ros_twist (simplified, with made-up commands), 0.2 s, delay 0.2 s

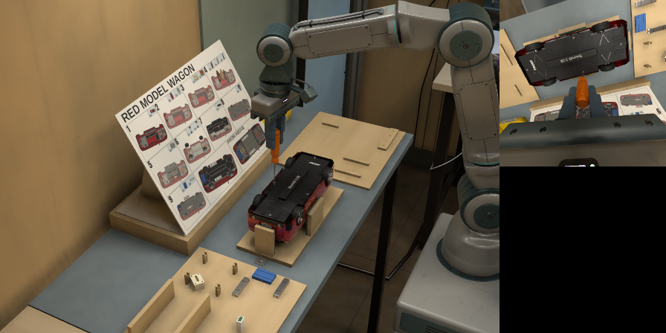R 497 136 217, 1 0 -100, 16 99 0, 17. Camera -48 1219 983, 40 -72 -57, -88 -48 -2

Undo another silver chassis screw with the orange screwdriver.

twist: {linear: {x: -0.018, y: 0.042, z: 0.006}, angular: {x: 0.02, y: 0.00, z: -2.03}}
gripper: {position: 0.000}
